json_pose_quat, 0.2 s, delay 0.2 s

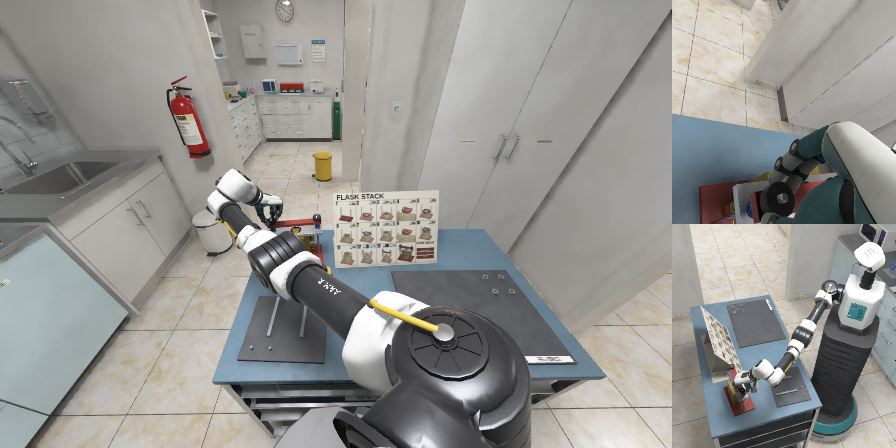R 650 -425 1061, 0 0 -100, 17 -99 0, 22, tips 15 28 124, 25 64 126, 6 66 125, -10 43 56, -22 41 51. Base. Head -51 38. Camera 51 -70 1558, 50 -61 -62, -77 -63 0
{"arm": {"position": [0.650, -0.425, 1.061], "rotation": [0.001, -0.996, -0.084, 0.000], "gripper": 0.022, "thumb": [0.015, 0.028, 0.124], "index": [0.025, 0.064, 0.126], "middle": [0.006, 0.066, 0.125], "ring": [-0.010, 0.043, 0.056], "little": [-0.022, 0.041, 0.051]}, "base": [0.000, 0.000, 0.000], "head": [-0.883, 0.663]}

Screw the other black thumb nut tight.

{"arm": {"position": [0.648, -0.426, 1.062], "rotation": [0.001, -0.997, -0.083, 0.001], "gripper": 0.035, "thumb": [0.015, 0.019, 0.124], "index": [0.024, 0.073, 0.125], "middle": [0.006, 0.073, 0.125], "ring": [-0.010, 0.043, 0.057], "little": [-0.022, 0.041, 0.052]}}
